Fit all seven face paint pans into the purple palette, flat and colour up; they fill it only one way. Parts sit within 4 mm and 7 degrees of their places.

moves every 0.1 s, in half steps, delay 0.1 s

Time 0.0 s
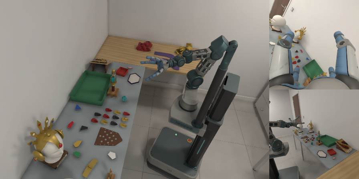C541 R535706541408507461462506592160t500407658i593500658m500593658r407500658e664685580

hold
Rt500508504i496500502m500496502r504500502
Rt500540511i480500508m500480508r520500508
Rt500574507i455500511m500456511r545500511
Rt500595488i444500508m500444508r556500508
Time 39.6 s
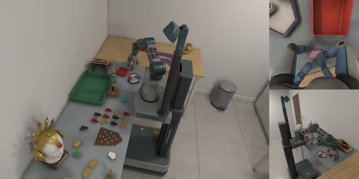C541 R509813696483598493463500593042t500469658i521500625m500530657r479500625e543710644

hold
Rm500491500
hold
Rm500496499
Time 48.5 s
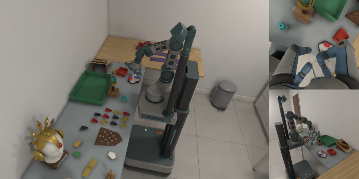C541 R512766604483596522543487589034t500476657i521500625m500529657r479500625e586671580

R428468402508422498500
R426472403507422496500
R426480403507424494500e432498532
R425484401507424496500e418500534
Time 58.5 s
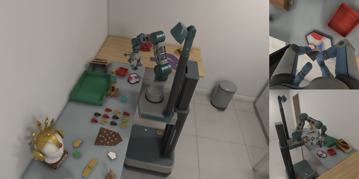C541 R519782651505598482563511577031t500474658i521500625m500525659r479500625e552681614

R509584552489546476500
R506576534494540479500e467566560
R501562518499530484500
R500548508503522489500
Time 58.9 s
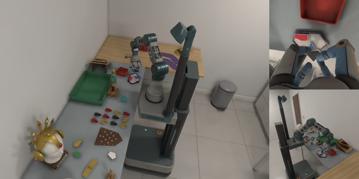C541 R522800663512594467587505549031t500474658i521500625m500525659r479500625e542696633

R498526501505512494500
hold
hold
R500500500
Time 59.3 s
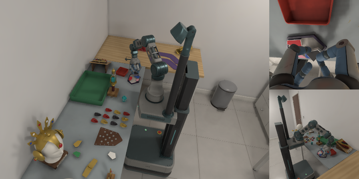C541 R522806664514593467592500539031t500474658i521500625m500525659r479500625e540701636

hold
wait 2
R501504502499500498500
R501510504499500496500
R501514504
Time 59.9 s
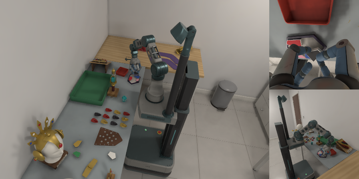C541 R522807664514593467592500539031t500474658i521500625m500525659r479500625e540701636

R501516502
R500514500
R500512500
hold
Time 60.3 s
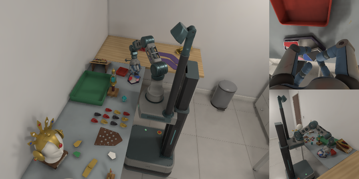C541 R522810665515593467592499539031t500474658i521500625m500525659r479500625e539703637

hold
hold
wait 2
R500496500
R500492500
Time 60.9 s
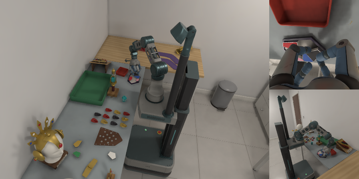C541 R522811665515593467592499539031t500474658i521500625m500525659r479500625e539704638

R502492506
R504494513
R503500512499498498500
R501506504
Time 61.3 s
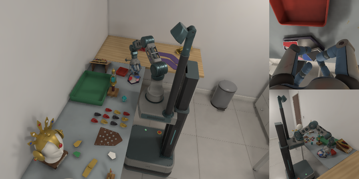C541 R523809666515593467592499539031t500474658i521500625m500525659r479500625e539703638

R498508501
hold
R500502500
hold
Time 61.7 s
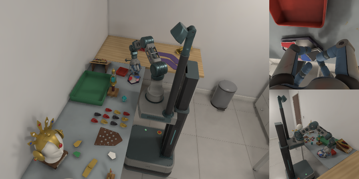C541 R523810667516593467592498540031t500474658i521500625m500525659r479500625e538705638

hold
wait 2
R500496500
R499492498
R497492490500502500500
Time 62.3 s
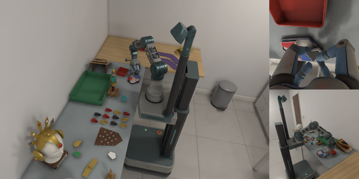C541 R523810667516593467592498540031t500474658i521500625m500525659r479500625e538704638

R497496482
R496502487
R499506496
R500506500
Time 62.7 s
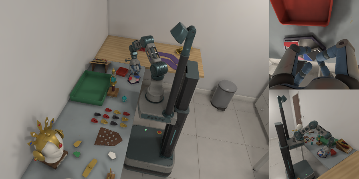C541 R522810664516593467592498539031t500474658i521500625m500525659r479500625e538703637

R500506500
hold
R500500500
Rt500503500m500499498
Rt500504499m500499497
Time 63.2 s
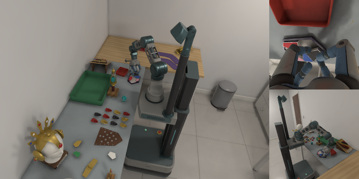C541 R522811664516593467592498539031t500474658i521500625m500525659r479500625e538703637

Rt500506499m500499497
Rt500506498m500496497
Rt500506498m500492497
Rm500488497
